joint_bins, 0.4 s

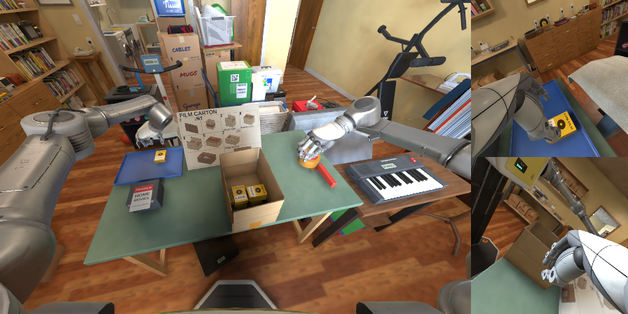R joints 53 71 -62 82 -38 77 79, 555 -274 1032, -3 30 -95, -30 91 30, 10, tips 16 37 134, 25 63 135, 6 64 135, -11 64 131. L joints 75 46 -84 48 -122 83 -51, 776 431 914, 25 5 -97, 18 -98 -1, 42, tips 12 -11 134, 16 -91 135, 7 -47 80, -11 -43 71. Torso joints 766. Base. Head 0 46. Camera 138 -1 1466, 69 0 -72, 0 -100 0

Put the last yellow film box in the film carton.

128 128 128 128 128 128 128 25 128 128 128 128 128 128 128 128 128 128 128 128 118 117 127 112 125 116 129 104 128 128 128 128 128 128 128 128 128 128 128 128 128 128 128 128 128 128
